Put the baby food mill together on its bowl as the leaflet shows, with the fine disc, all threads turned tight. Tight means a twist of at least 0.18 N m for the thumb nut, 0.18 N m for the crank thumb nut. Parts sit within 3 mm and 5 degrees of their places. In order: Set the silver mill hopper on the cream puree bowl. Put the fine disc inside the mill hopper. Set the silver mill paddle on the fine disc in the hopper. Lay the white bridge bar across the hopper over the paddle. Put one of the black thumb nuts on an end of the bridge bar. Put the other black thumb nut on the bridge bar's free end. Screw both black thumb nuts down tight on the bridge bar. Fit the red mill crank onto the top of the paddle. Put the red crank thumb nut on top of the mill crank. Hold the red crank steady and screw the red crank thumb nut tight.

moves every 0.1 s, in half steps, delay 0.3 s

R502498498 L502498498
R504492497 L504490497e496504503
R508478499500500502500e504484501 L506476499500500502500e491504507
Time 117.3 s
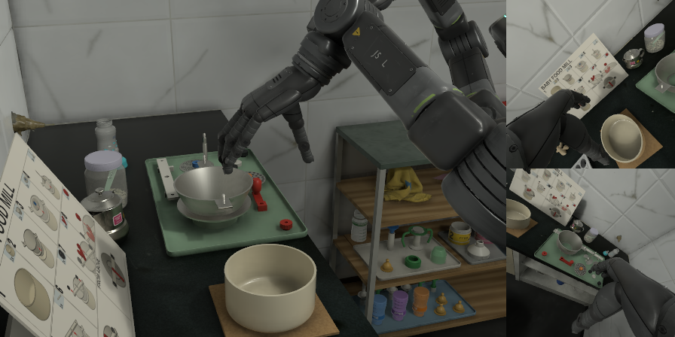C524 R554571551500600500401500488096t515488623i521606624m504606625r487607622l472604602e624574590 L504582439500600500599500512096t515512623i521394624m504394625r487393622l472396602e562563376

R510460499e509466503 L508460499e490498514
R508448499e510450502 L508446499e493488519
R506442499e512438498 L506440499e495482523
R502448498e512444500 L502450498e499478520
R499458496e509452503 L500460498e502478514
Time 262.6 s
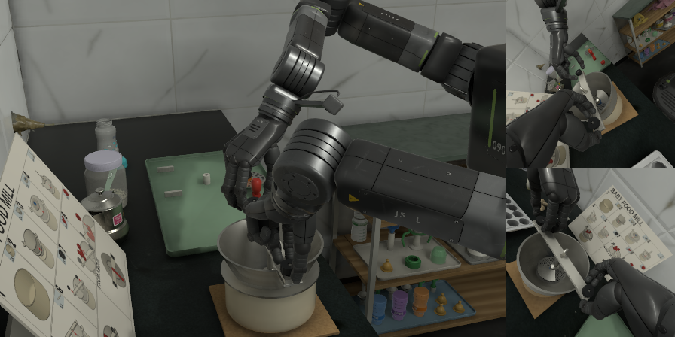C524 R499610460500600501428500431034t515522625i524571625m506572625r490541565l478540558e535546553 L511610413500600499531499405033t515477624i524429626m506429625r490459565l478460558e585569357

R500500502500416500500e474608478 L502498500498470500500
R500498502500408500500e476596454 L502496502500466502500
R502500502500398500500 L502498500500462502500
R502498500500394500500 L502496500500462500500
R504496498500406500500 L502498500500468500500
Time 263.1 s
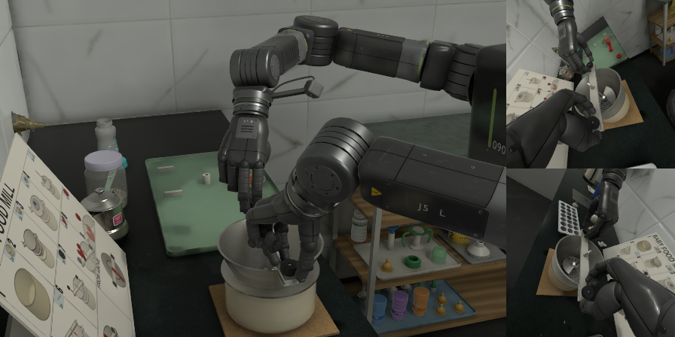C524 R499610460500600500483500401034t515522625i524571625m506572625r490540566l479539560e531566555 L511610413501600500553500415033t515477624i524429626m506429625r490459566l479461560e589566354

R504498498500428500500 L502498500500474500500
R502498500502450502500e496486444 L504498502500482500500
R502498502502468502500 L502496502500488500500
R502496502500484500500 L502496502
hold
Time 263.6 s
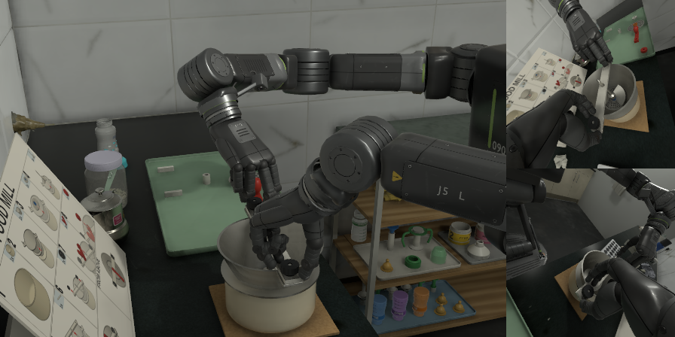C524 R499610460501600499568499426034t515522625i524571625m506572625r490540566l479539560e526575535 L511610413500600500578500437033t515477624i524429626m506429625r490459566l479461560e593562352

hold
R500498502502502502500t500503500m500499500 L502498502500502500500t500499500i500502500m500501500
R500498502502504502500t500506500i500494500m500493500 L504498504t500495500i500506500m500507500
Rt500506500i500489500m500489500 L504498504500502500500i500506500m500510500
Rt500506500m500495500 L502498502t500495500i500506500m500505500
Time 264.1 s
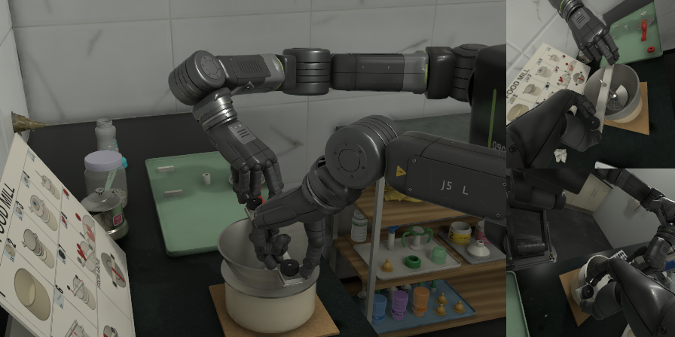C524 R499610460501600499578499438034t515522625i524571625m506572625r490540566l479539560e526573531 L511610413500600500581500442033t515477624i524429626m506429625r490459566l479461560e593562352

Rt500505500i500495500m500495500 Lt500495500i500506500m500501500
Rt501505498i499498499m500497499 Lt500499499i500502499m500502499
Rt502515495i499494498m500493497r500501498l500500498 Lt500490497i499505498m499507497r500500499l500500499
Rt503523491i498489496m500489494r500500497 Lt501481494i498509497m499511496r500500497l501500497
Rt503525491i498488496m500488495l501500497 Lt502475491i498512496m499513494
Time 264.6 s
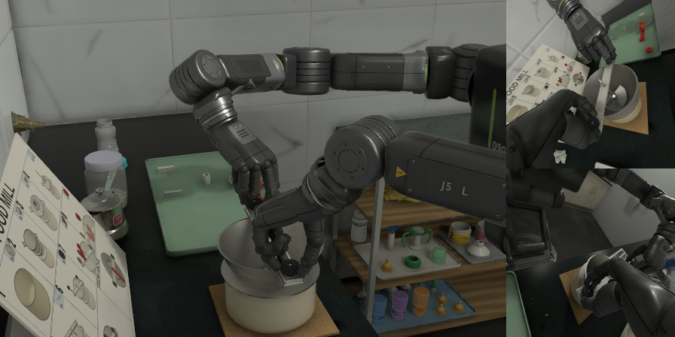C524 R499610460500600500577500436020t515528625i524563626m506563626r490540566l479539560e526573531 L511610413500600500580500441021t516472625i524437626m507435626r490459566l479461560e593562352

R502496502500502500500i498487496m499487495r500500497 L502496502500502502500m500513495r500500497l501499497
R502496502500512500500r500500497l501501497 L502496502500512502500i498511496r500500497l501499497
R502496502500522500500r500500497 L502496502500524500500m500514495
R502496502500528500500r500500497l500500498 L502496502500530500500t501477492r500500497l500500498
R502496502500528500500r500500497l500500498 L502498502500532500500
R502496502498528500500e502496528 L502498502500532500500m499513494r500499497l500500498
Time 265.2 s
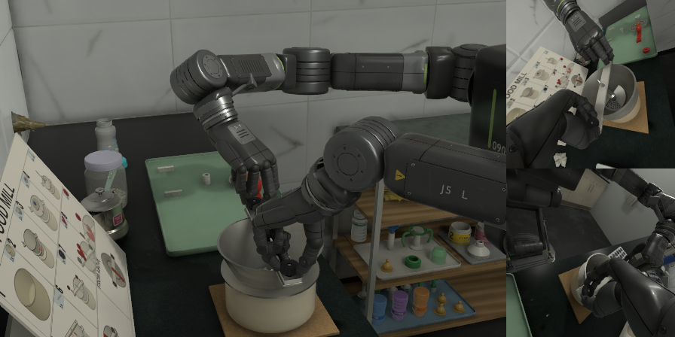C524 R499610460500600501575500434017t515530624i524562625m506562625r491540562l479539556e526573532 L511610413500600500578500438017t516470624i524438625m506437625r490460562l479460555e593563352

R502496502498530502500 L504498502500530500500
R502496502500530502500t504523492i498489496m500489495r499501498l500501498 L504496502500530500500
R502498502500528500500 L502496502500530500500t498476491r499499498l500499499e482504512
R502498502500528500500 L502498502500530500500
R502496502500528500500t505522493i498490497r500502499l500501499 L502496502500530500500
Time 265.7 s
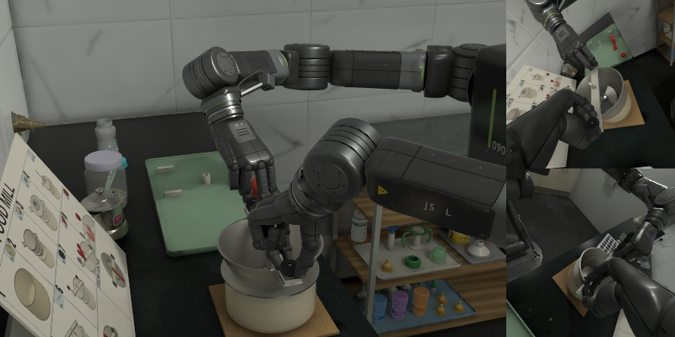C524 R499610460500600500553500415017t514530624i524562625m505562625r491540558l479540553e527573540 L511610413500600500556500417017t518470624i523438625m506438625r490459558l479460552e590566353

R502496502500528500500 L502496502500532500500r500499499l500499499
R502496500500528500500 L502498500500532500500
R502496500500530500500t506521493r500501500 L502498502498530500500
R502496502500530502500i498491497m500489495 L502496502498530500500
R502496502498528502500t507520494e506488522 L504496502500532500500t496476492
